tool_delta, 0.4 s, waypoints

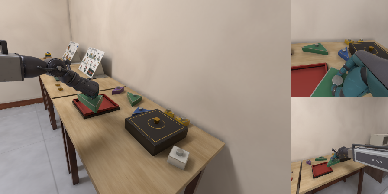R -241 304 660, -8 84 53, 99 0 16, 5, tips 14 29 122, 15 64 122, 7 33 70, -8 29 64, -17 31 56. Base. Camera 448, 4 40 92, 99 -11 0

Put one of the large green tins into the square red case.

R561458555496500508495t504522492i503479494m500500500r500500498l501500501
